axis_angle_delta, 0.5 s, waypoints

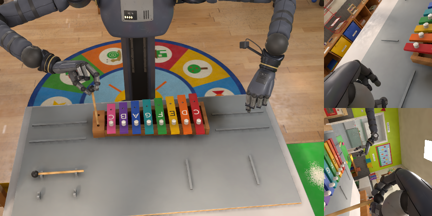R 493 -162 218, 62 50 -60, -17 83 53, 12, tips 15 34 124, 23 60 125, 6 63 125, -10 43 56, -22 42 51. L 521 375 140, 0 0 -100, -84 55 0, 14, tips 15 -27 124, 15 -68 126, 6 -43 74, -10 -40 66, -22 -39 59. Camera 1476 -10 1104, -70 6 -71, 7 100 1

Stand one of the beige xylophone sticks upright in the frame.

right position: 0.4 0.4 -1.2; rotation: -0.53 0.85 0.01 3.6; gripper: 0.0; thumb: -0.1 0.8 -0.2; index: 0.0 -0.2 -0.1; middle: 0.0 -0.7 -0.3; ring: 0.0 -0.1 0.0; little: 0.0 0.0 0.0
left position: 0.0 0.0 0.0; thumb: 0.0 0.0 0.0; index: 0.0 0.0 0.0; middle: 0.0 0.0 0.0; ring: 0.0 0.0 0.0; little: 0.0 0.0 -0.1
